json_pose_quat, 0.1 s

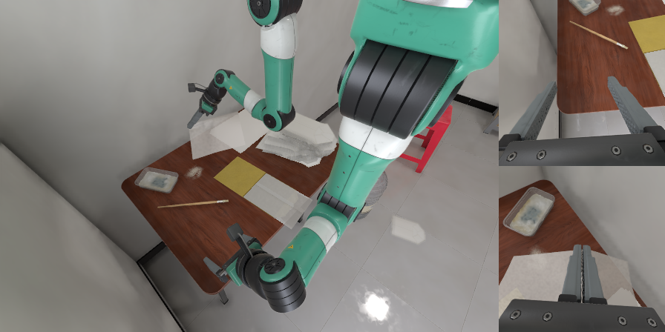R 262 -393 867, 65 -11 -75, -16 -99 0, 2. L 240 151 886, 35 -63 -69, -88 -48 0, 80. Base. Camera 225 391 1456, -17 -64 -75, -96 28 -2
{"right": {"position": [0.262, -0.393, 0.867], "rotation": [0.029, 0.933, -0.078, 0.350], "gripper": 0.002}, "left": {"position": [0.240, 0.151, 0.886], "rotation": [0.199, 0.791, -0.470, 0.337], "gripper": 0.080}, "base": [0.000, 0.000, 0.000]}

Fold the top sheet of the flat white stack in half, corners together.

{"right": {"position": [0.301, -0.348, 0.867], "rotation": [-0.015, 0.936, 0.027, 0.351]}}
